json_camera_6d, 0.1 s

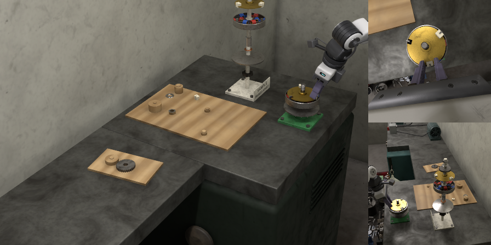R 407 -93 1813, -24 69 68, 56 -48 68, 23. Base. Camera 1856, -3 -85 -52
{"arm": {"position": [0.407, -0.093, 1.813], "rotation": [-0.795, -0.542, 0.273, 0.559, -0.478, 0.678], "gripper": 0.023}, "base": [0.000, 0.000, 0.000]}

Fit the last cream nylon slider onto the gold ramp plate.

{"arm": {"position": [0.407, -0.108, 1.804], "rotation": [-0.799, -0.538, 0.267, 0.551, -0.481, 0.682], "gripper": 0.023}, "base": [0.000, 0.000, 0.000]}
